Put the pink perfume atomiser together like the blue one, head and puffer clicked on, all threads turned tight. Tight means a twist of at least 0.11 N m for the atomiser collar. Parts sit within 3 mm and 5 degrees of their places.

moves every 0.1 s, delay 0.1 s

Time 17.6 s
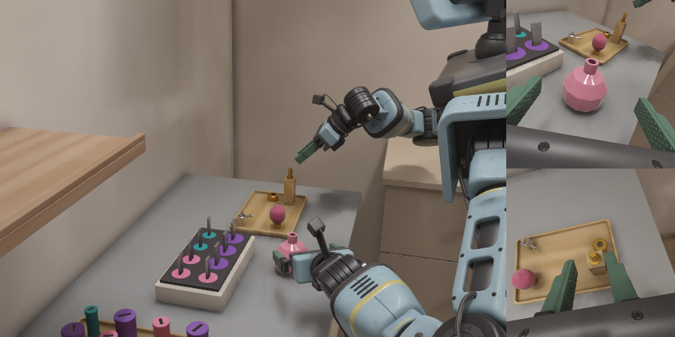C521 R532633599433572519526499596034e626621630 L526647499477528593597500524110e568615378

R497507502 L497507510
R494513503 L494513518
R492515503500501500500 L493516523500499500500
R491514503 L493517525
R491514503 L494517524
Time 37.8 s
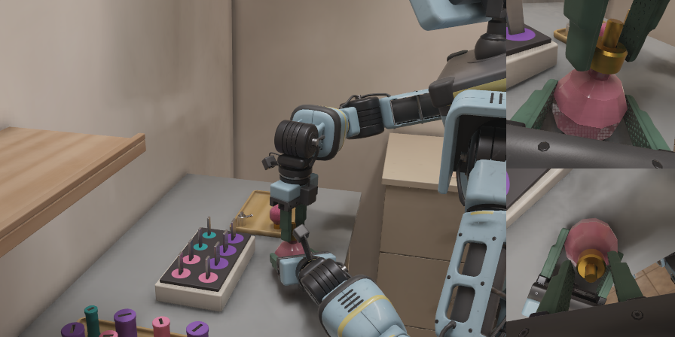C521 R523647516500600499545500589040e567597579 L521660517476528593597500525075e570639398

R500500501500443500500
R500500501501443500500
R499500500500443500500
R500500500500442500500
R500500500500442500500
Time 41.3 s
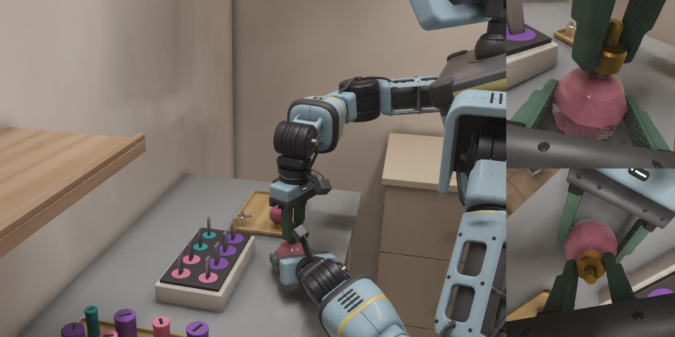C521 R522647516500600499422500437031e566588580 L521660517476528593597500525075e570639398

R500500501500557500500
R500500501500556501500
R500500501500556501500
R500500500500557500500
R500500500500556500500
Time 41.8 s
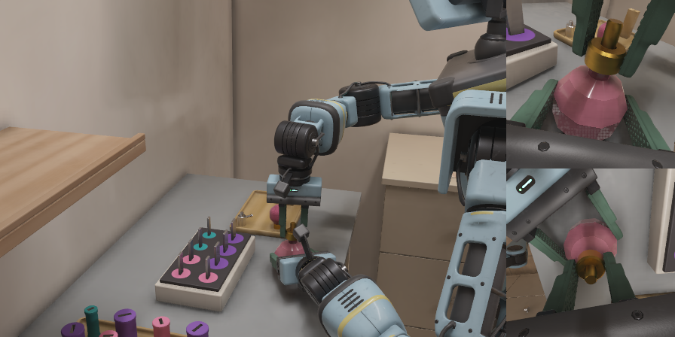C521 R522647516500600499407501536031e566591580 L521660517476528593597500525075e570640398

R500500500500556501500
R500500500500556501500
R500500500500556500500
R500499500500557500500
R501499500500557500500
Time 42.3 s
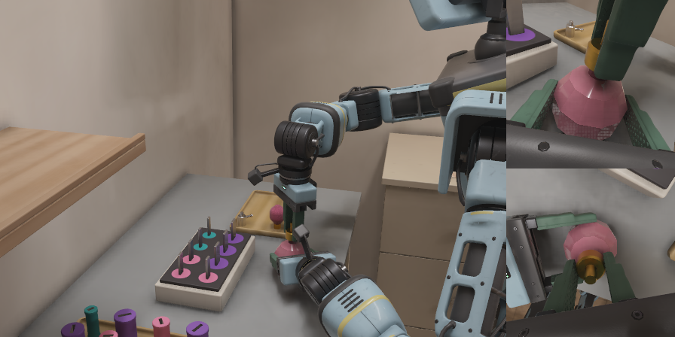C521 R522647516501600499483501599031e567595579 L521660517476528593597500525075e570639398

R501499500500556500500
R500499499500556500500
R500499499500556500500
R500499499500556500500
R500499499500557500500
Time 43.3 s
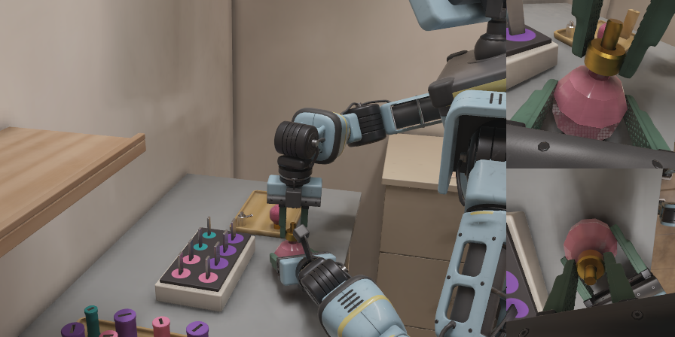C521 R522647516500600499596500472031e569604576 L521660517476528593597500525075e570639398

hold
hold
R500499500500497500510
R500499500500491500509
R500499500500473500500
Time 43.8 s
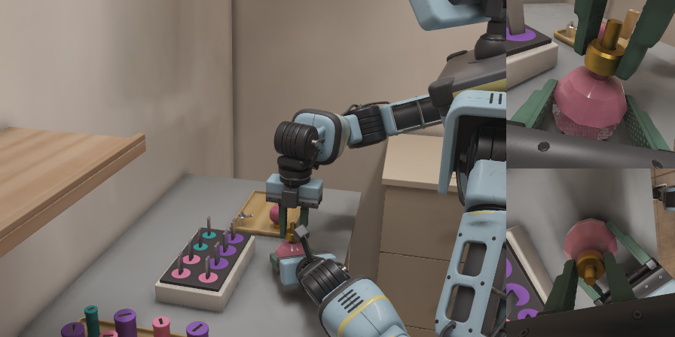C521 R522647516501600500596499470041e569603576 L521660517476528593597500525075e570639398

R500500500500455500500
R500500501500446500500
R500501501500444500500
R500501501500443500500
R500500500500443500500
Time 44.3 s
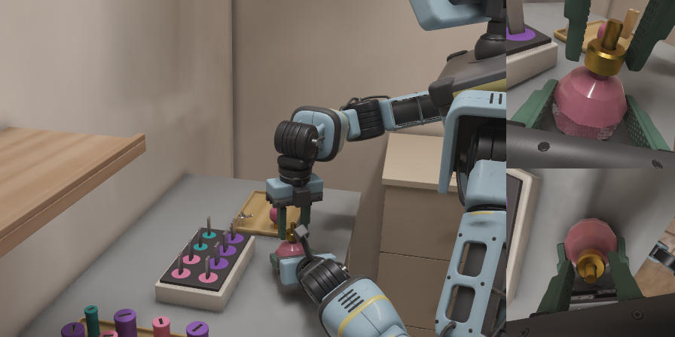C521 R522647516500600499584500554040e567598578 L521660517476528593597500525075e570639398

R501500501501444500500
R500500501500444500500
R500500501500444500500
R499500501500444500500
R500500500501444500500
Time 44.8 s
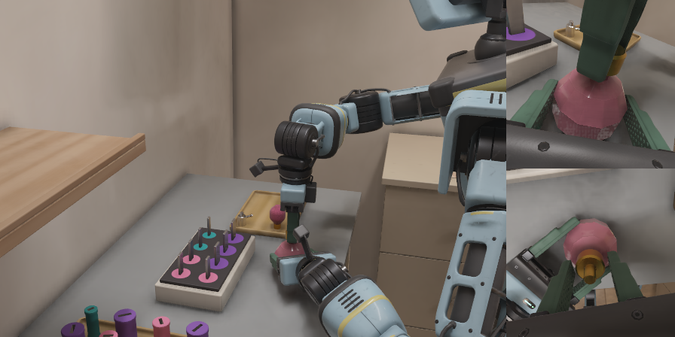C521 R522647516500600499496501600040e567594579 L521660517476528593597500525075e570639398

R500500500500444500500
R500500500500443500500
R500500501500443500500
R500500500500444500500
R500500500500444500500
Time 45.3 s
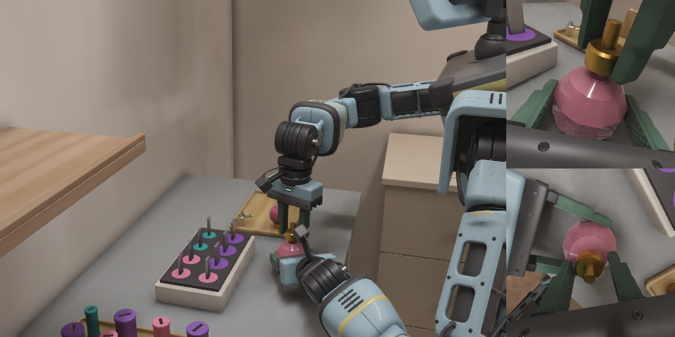C521 R522647516500600499411500547040e566591580 L521660517476528593597500525075e570639398

R500500500501444500500
R499500500501444500500
R499500499500444499500
R500500500500444499500
R500500500500443500500
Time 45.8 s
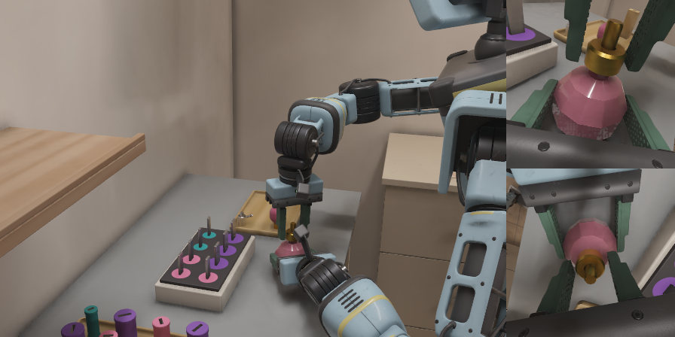C521 R522647516500600499415500448040e566588580 L521660517476528593597500525075e570639398

R500500500500443500500
R500500500500444500500
R500500500500444500500
R500500500500444500500
R500500500501444500500
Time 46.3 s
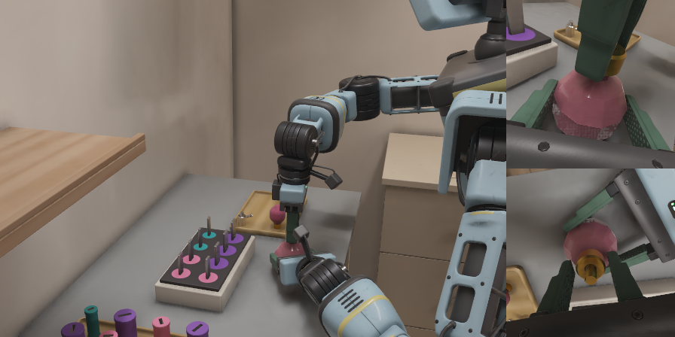C521 R522647516500600499503499400040e565586580 L521660517476528593597500525075e570639398

R501500500501443500500
R501500499500447499500
R500500500500467499500
R499500500500488500500
hold
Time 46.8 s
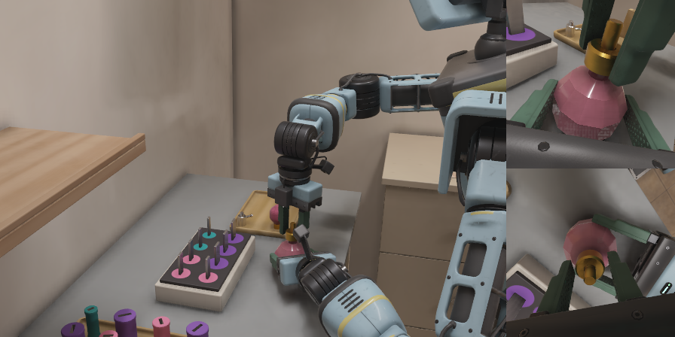C521 R522647516501600499575499434040e565585580 L521660517476528593597500525075e570639398

hold
R500500500500503500488
R500500500500509500500
R500500500500527500500
R500500500500546500494
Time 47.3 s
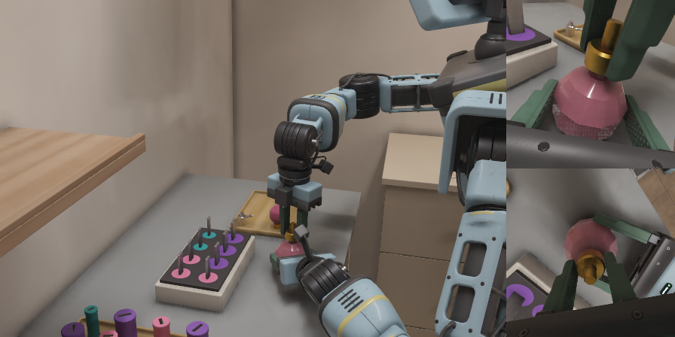C521 R522647516500600499568499426031e565585580 L521660517476528593597500525075e570639398

R500500500500555500500
R500500500500556500500
R500500500500556501500
R500500501500556501500
R500500501500556500500e501507500
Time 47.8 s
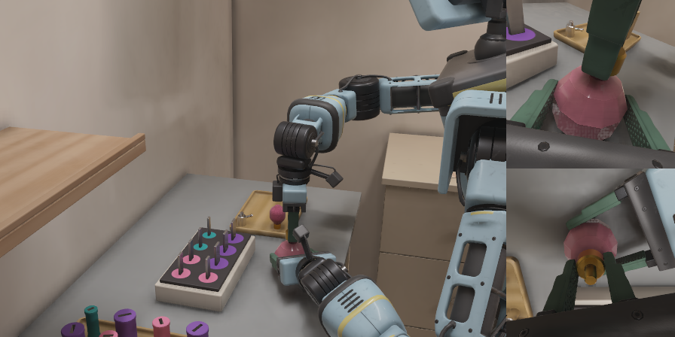C521 R522647516500600499474499403031e565586580 L521660517476528593597500525075e570639398

R500500501500556500500
R500500500500556500500
R500500500500557500500
R500500500500557501500
R500500500500556501500
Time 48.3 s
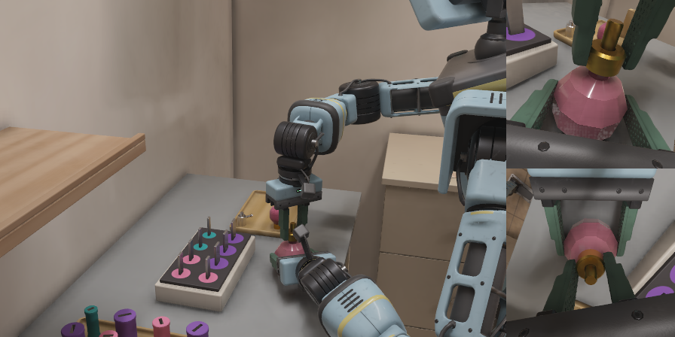C521 R522647516501600500403500474031e566589580 L521660517476528593597500525075e570639398

R500500500500556501500
R500500500499556501500
R500500500500556501500
R500500500500556500500
R500500500500557500500
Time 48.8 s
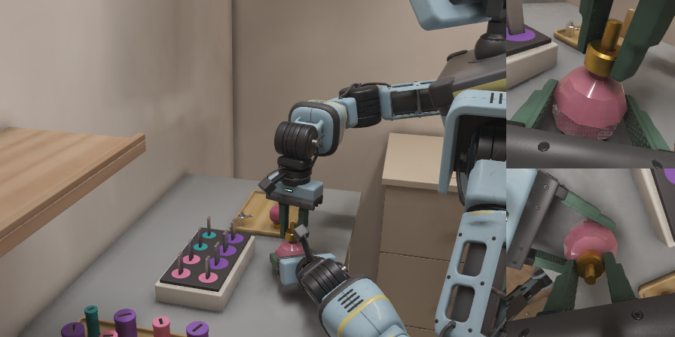C521 R522647516500600499428501570031e566592579 L521660517476528593597500525075e570639398

R500500500500557501500
R500499500500556501500
R500499500500556500500
R500499500500556500500
R500499499500556500500
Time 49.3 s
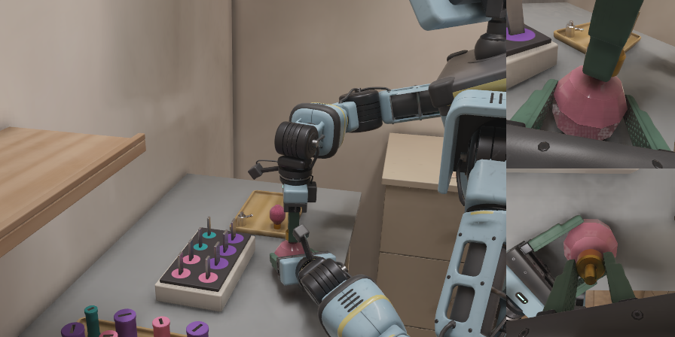C521 R522648516500600499524501597031e567595579 L521660517476528593597500525075e570639398

R500499499500556500500e502511497
R500499499499556500500
R500499499499557501500
R500499499500557501500
R500499499500556500500
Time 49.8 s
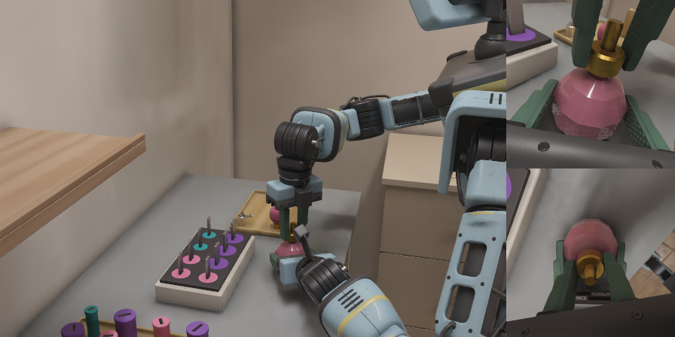C521 R522648516500600500596500527031e568601577 L521660517476528593597500525075e570639398

R499499499499552500500
R499499500499533501500
hold
R500499500500502500500
hold
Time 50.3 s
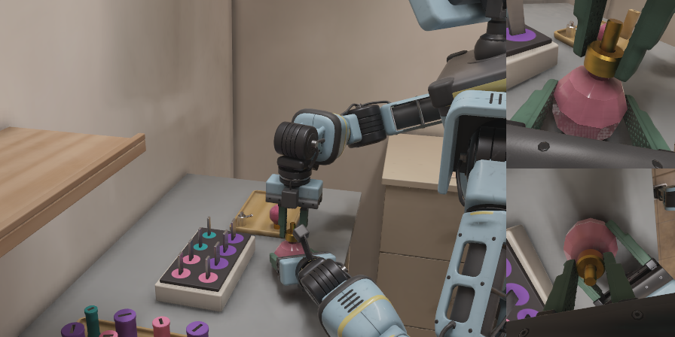C521 R522648516500600499595499468031e569603577 L521660517476528593597500525075e570639398

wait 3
R500498499
hold
R500498499
hold
hold
R500498499500497501510
R500498499500491501509
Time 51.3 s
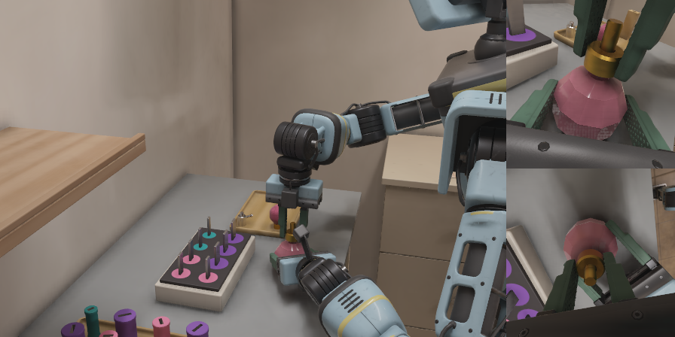C521 R522648516501600500595499468031e569603576 L521660517476528593597500525075e570639398

R500499500500475500500
R500501501500459499500
R500501501500450500500
R501501501500448500500
R501500501501448500500
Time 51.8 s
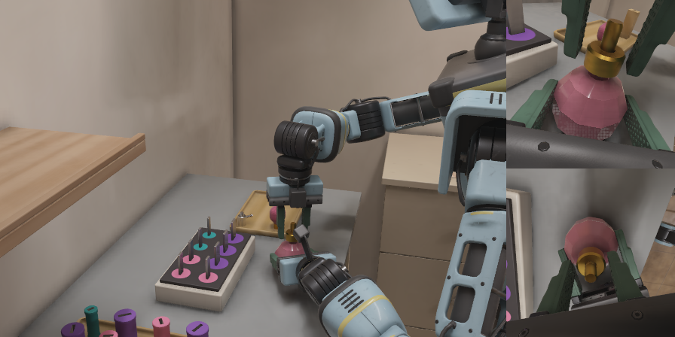C521 R522647516500600499595500531040e568599578 L521660517476528593597500525075e570639398

R500500501501449500500
R500500500500449500500
R500500501500448500500
R500500501500448500500
R500500500500449500500
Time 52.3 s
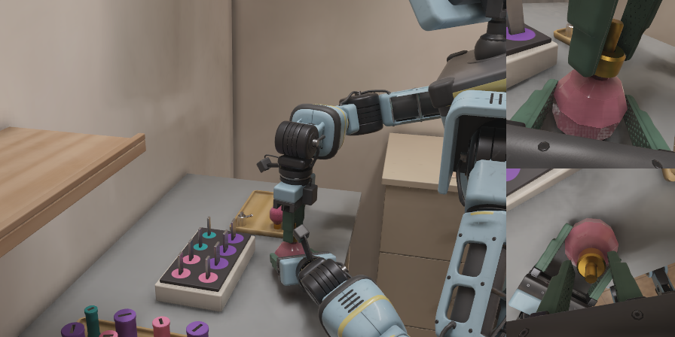C521 R523647516500600499530501596040e567595579 L521660517476528593597500525075e570639398

R500500500500449500500
R500500501501452500500
R500500501500469500500
hold
hold
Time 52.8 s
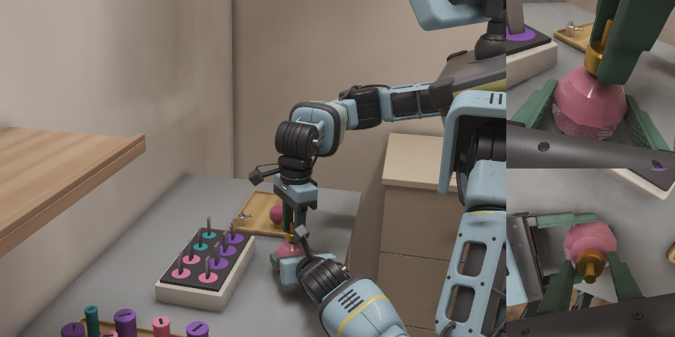C521 R522647516500600499457501590040e566593580 L521660517476528593597500525075e570639398

hold
hold
hold
R500501500
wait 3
R500500500500503500487
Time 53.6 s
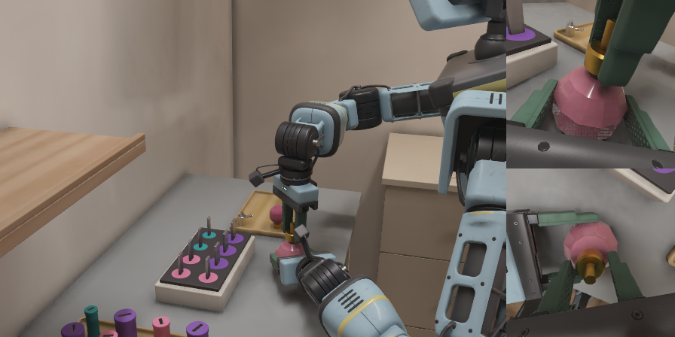C521 R523647516500600499457501590040e566593580 L521660517476528593597500525075e570639398

R500500500500508500500
R500500500500524500500
R500500500500541500494
R500500499500550500500
R500500499500551500500
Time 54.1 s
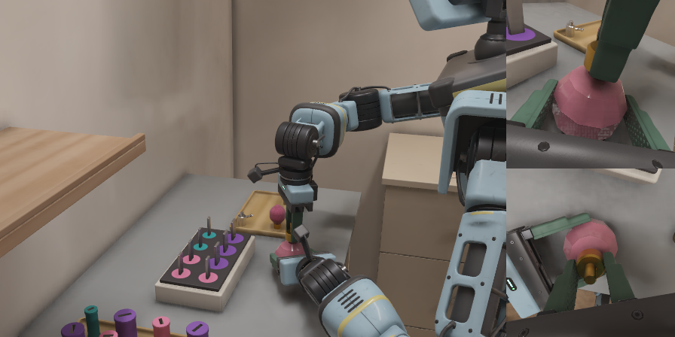C521 R523648516500600499500501600030e567595579 L521660517476528593597500525075e570639398

R500500499500551500500
R500500499499551500500
R500500499499551500500e502511497
R500500499499551500500
R499499499499552500500
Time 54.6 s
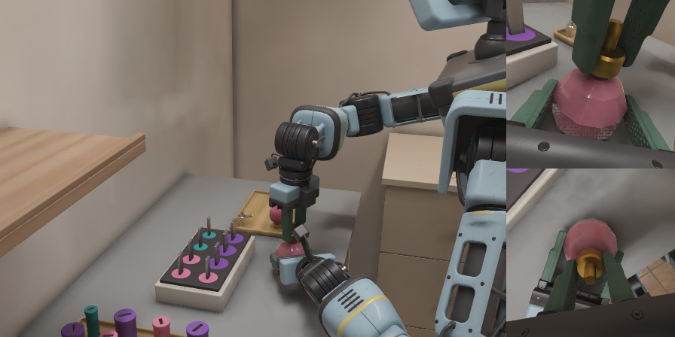C521 R523648516500600499580500560031e568599578 L521660517477528593597500524075e569639398

R499500499500549500500
R499500500500532500500
R500500500500513501492
R500500501500503501504
hold
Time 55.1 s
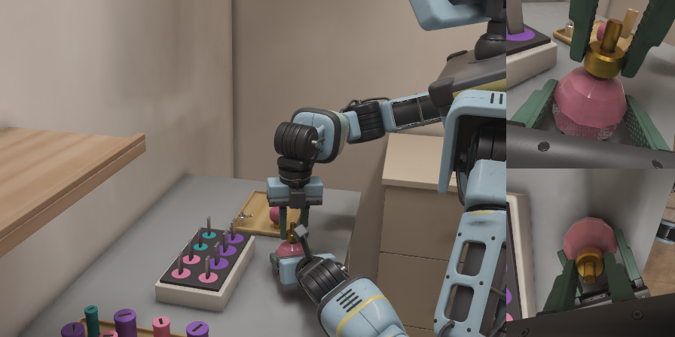C521 R522648516500600499600500508031e568601577 L521660517477528593597500524075e569639398

hold
hold
R500500500500503500492
R500500500500508500500
R499500500500523500500
R499500499500535500500
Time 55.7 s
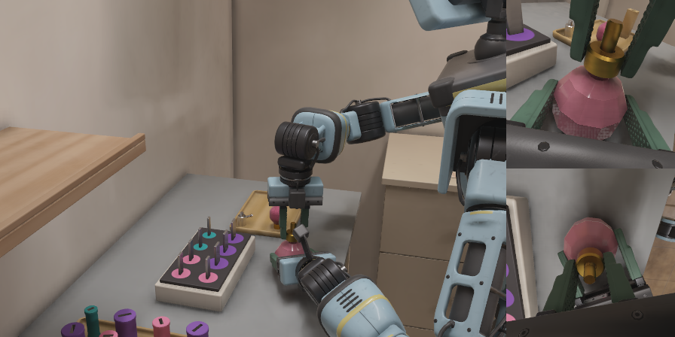C521 R522648516500600499600500499031e568602577 L521660517477528593597500524075e569639398

R500500499500527500500
R500500500
R500500500500502500504
hold
hold
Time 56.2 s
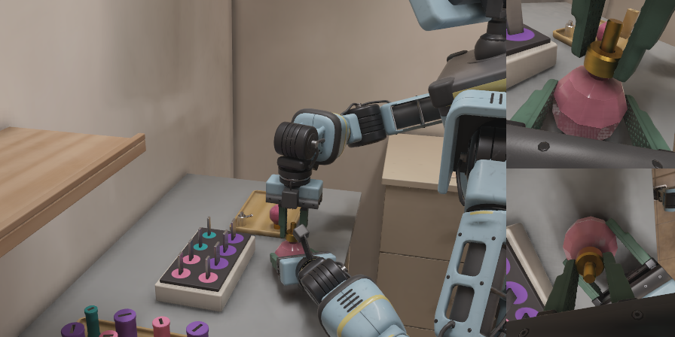C521 R522648516501600500595499470030e568603576 L521660517477528593597500524075e569639398

hold
hold
R500500500500497500510
R500500500500492500500
R500500501500477500500
R500500501500461500500
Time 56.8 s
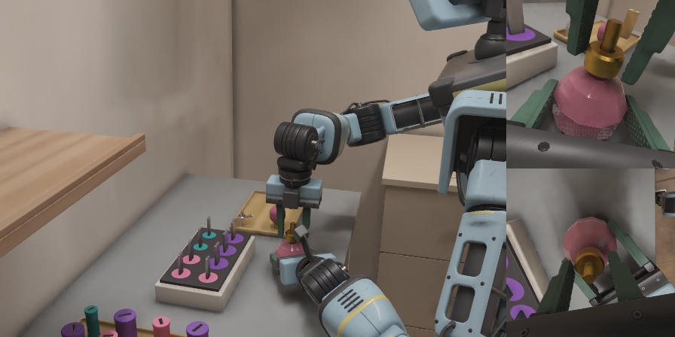C521 R522648516501600500599499486040e568602577 L521660517476528593597500525075e570639398

R500500500500453500500
R501500500500455500500
R501500500500472500500
R500500500500489500500
R500500500500498500500
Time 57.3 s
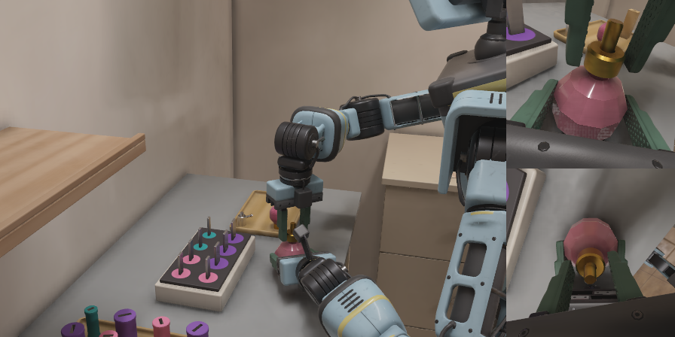C521 R522648516500600499590500545040e568599578 L521660517476528593597500525075e570639398

hold
R500500500500501500485
R500500500500503500500
R500500500500508500500
R500500500500523500500
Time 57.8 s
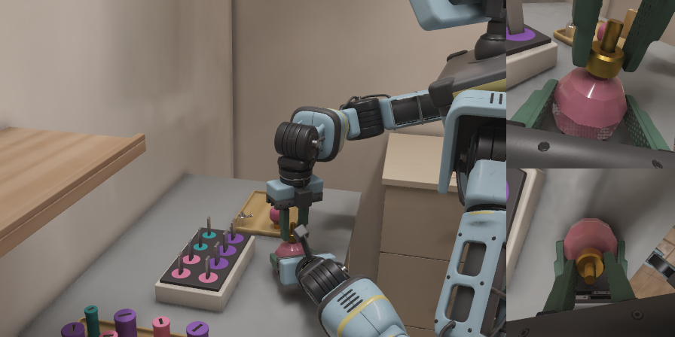C521 R522648516500600499592500540031e568599578 L521660517476528593597500525075e569639398

R500500499500534500500
R500500499500526500500
R499500500500511500490
hold
hold
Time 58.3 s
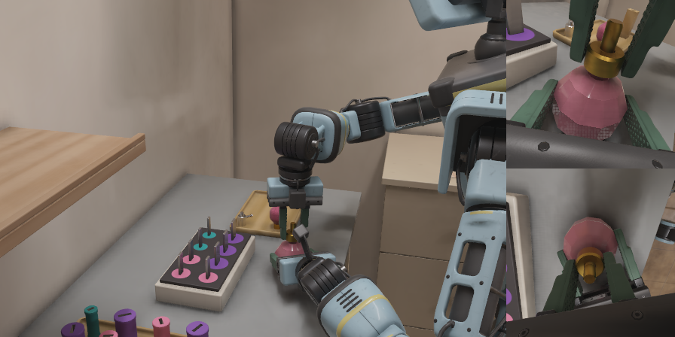C521 R522648516501600499600499508031e568601577 L521660517477528593597500524075e569639398

R500500500
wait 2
R500500500500500501510
R500500500500500501507
R500500500500501500500
R500500500
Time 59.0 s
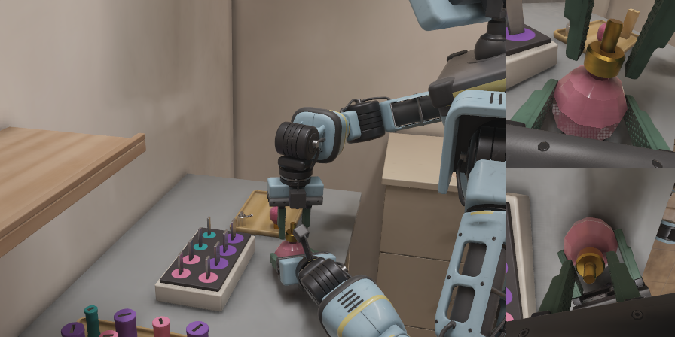C521 R522648516500600500600500508038e568601577 L521660517476528593597500525075e570640398

R500493500
R500481500
R498474506499494502500
R495478516498484506500
R490489529499474509500
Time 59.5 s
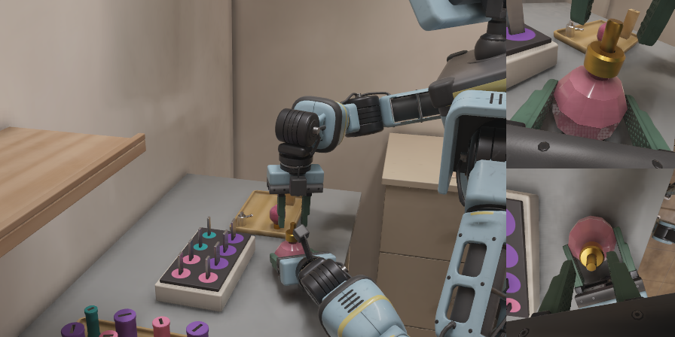C521 R521639519496600498598504518038e568597582 L521660517476528593597500525075e570639398

R487500538499466513500
R485506542501461515500
R485508544503460516500
R485508543505460517500
R485508543506461518500
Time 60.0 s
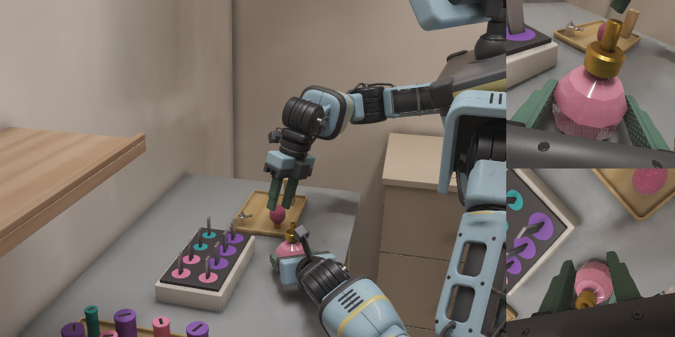C521 R513641541472596490560525576038e577597605 L521660517476528593597500525075e570639398

R485509543509461519500
R483511542511462520500
R482513539513464520500
R481515538514465521500
R483514533514470519500
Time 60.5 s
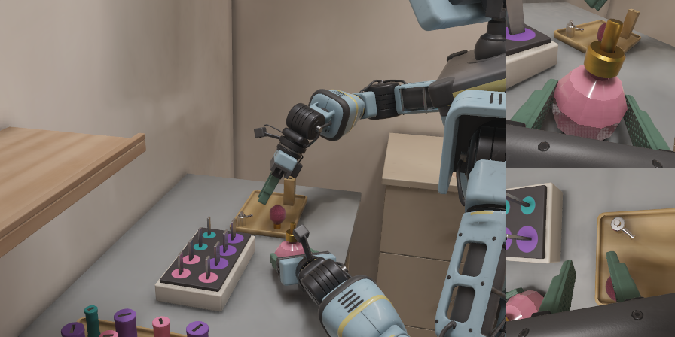C521 R504647563448584481489515598038e592599622 L521660517476528593597500525075e570639398

R486511525512478515500
R491506515508486509500
R496503506503494504500
hold
R500500500
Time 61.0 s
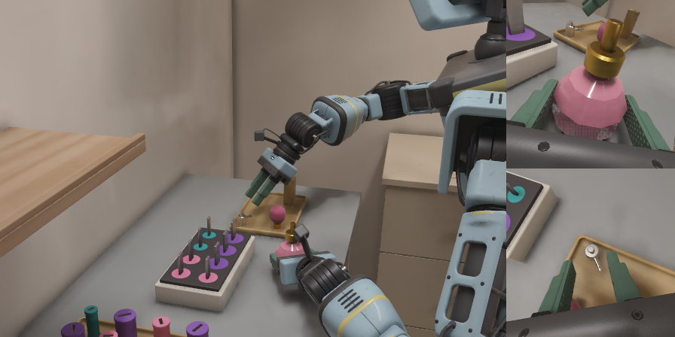C521 R500651571441577478465500594038e596600625 L521660517476528593597500525075e570639398

hold
R497505499
R492512497
R488518495
R487519495e489505488
R489518496
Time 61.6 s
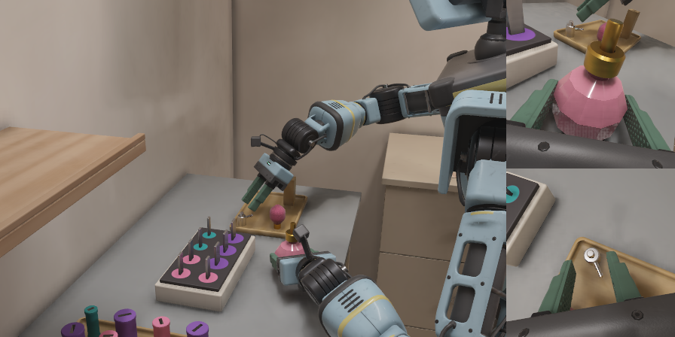C521 R496656569441578478466500594038e593603621 L521660517476528593597500525075e570639398

R490516497
R493513497
hold
hold
hold
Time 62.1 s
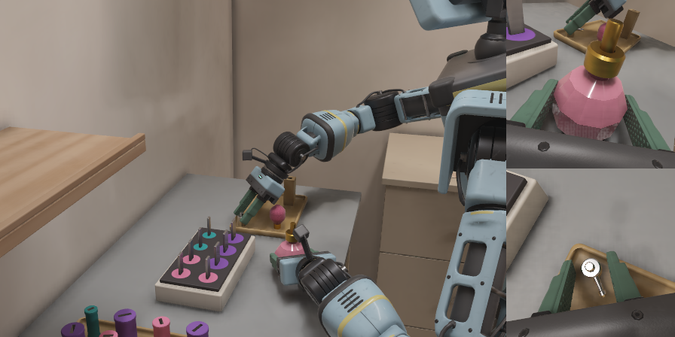C521 R493662568441578478466500594038e590605617 L521660517476528593597500525075e570639398

hold
R500500500500500500462
hold
hold
hold
R500498500
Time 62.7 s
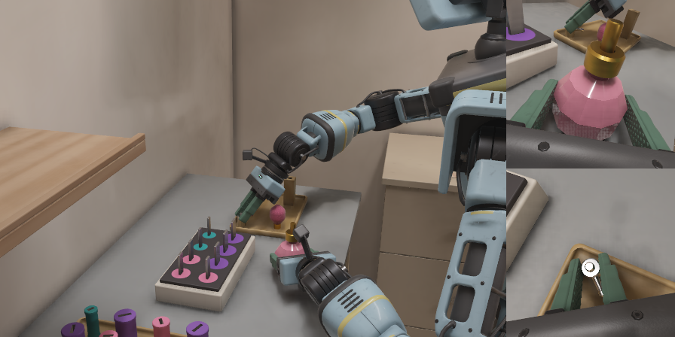C521 R493662568441578478466500594020e590605617 L521660517476528593597500525075e570639398

R500488500
R502476497
R509469488
R517468478
R523470472
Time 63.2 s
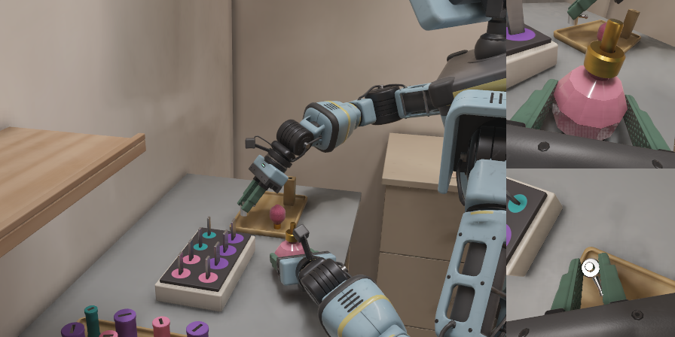C521 R496650563441577478466500594020e591600620 L521660517476528593597500525075e570639398

R526474468
R528479465e495492499
R529483463
R530487462
R529487462
